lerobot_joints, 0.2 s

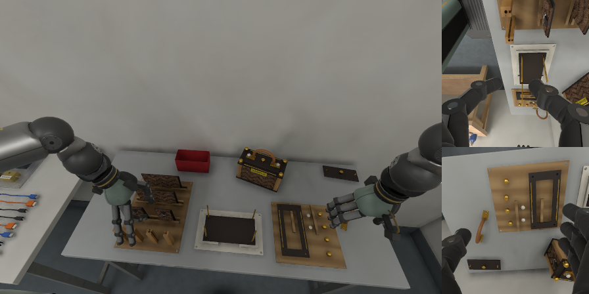R joints 117 69 -131 127 -72 -2 55, 393 -346 269, 1 1 -100, 0 100 1, 108, tips 0 -64 145, 23 62 147, 0 62 147, -23 62 147. L joints 65 75 -78 124 -69 7 -49, 378 254 252, -6 -40 -91, 99 -12 -1, 31, tips 0 25 145, 23 -103 129, 0 -23 147, -23 -103 129. Torso joints 929. Base. Camera 133 7 828, 66 6 -75, 9 -100 0
{"right_j1.pos": 117.3, "right_j2.pos": 68.6, "right_j3.pos": -130.9, "right_j4.pos": 127.2, "right_j5.pos": -71.5, "right_j6.pos": -1.7, "right_j7.pos": 54.9, "right_grip.pos": 85, "right_thumb_x.pos": 0.0, "right_thumb_y.pos": -63.7, "right_thumb_z.pos": 144.7, "right_index_x.pos": 23.0, "right_index_y.pos": 61.7, "right_index_z.pos": 146.6, "right_middle_x.pos": 0.0, "right_middle_y.pos": 61.7, "right_middle_z.pos": 146.6, "right_ring_x.pos": -23.0, "right_ring_y.pos": 61.7, "right_ring_z.pos": 146.6, "left_j1.pos": 65.2, "left_j2.pos": 75.2, "left_j3.pos": -77.5, "left_j4.pos": 124.4, "left_j5.pos": -68.5, "left_j6.pos": 6.9, "left_j7.pos": -49.5, "left_grip.pos": 25, "left_thumb_x.pos": 0.0, "left_thumb_y.pos": 25.4, "left_thumb_z.pos": 145.0, "left_index_x.pos": 23.0, "left_index_y.pos": -103.0, "left_index_z.pos": 128.7, "left_middle_x.pos": 0.0, "left_middle_y.pos": -23.3, "left_middle_z.pos": 146.5, "left_ring_x.pos": -23.0, "left_ring_y.pos": -102.9, "left_ring_z.pos": 128.7, "t1.pos": 928.5, "forward.pos": 0.0, "left.pos": 0.0, "turn_left.pos": 0.0}

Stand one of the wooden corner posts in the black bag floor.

{"right_j1.pos": 117.3, "right_j2.pos": 68.7, "right_j3.pos": -130.9, "right_j4.pos": 127.3, "right_j5.pos": -71.6, "right_j6.pos": -1.6, "right_j7.pos": 54.9, "right_grip.pos": 86, "right_thumb_x.pos": 0.0, "right_thumb_y.pos": -63.8, "right_thumb_z.pos": 144.6, "right_index_x.pos": 23.0, "right_index_y.pos": 62.1, "right_index_z.pos": 146.5, "right_middle_x.pos": 0.0, "right_middle_y.pos": 62.1, "right_middle_z.pos": 146.5, "right_ring_x.pos": -23.0, "right_ring_y.pos": 62.1, "right_ring_z.pos": 146.5, "left_j1.pos": 74.2, "left_j2.pos": 69.4, "left_j3.pos": -88.1, "left_j4.pos": 126.8, "left_j5.pos": -67.9, "left_j6.pos": 3.6, "left_j7.pos": -40.4, "left_grip.pos": 25, "left_thumb_x.pos": 0.0, "left_thumb_y.pos": 25.8, "left_thumb_z.pos": 144.5, "left_index_x.pos": 23.0, "left_index_y.pos": -103.3, "left_index_z.pos": 129.2, "left_middle_x.pos": 0.0, "left_middle_y.pos": -24.2, "left_middle_z.pos": 146.8, "left_ring_x.pos": -23.0, "left_ring_y.pos": -103.3, "left_ring_z.pos": 129.2, "t1.pos": 928.4, "forward.pos": 0.1, "left.pos": 0.2, "turn_left.pos": 0.0}
